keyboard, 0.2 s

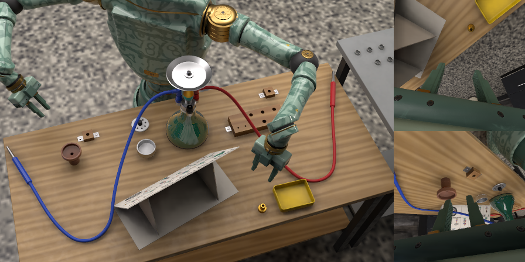R -508 1543 1085, 55 79 -25, 42 -1 91, 27. L 255 1443 790, -15 97 -17, 78 1 -63, 54. Base. Camera 1719, 3 84 55, 100 -3 0

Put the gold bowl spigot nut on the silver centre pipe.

L> d23 f45 s8 i3 l2
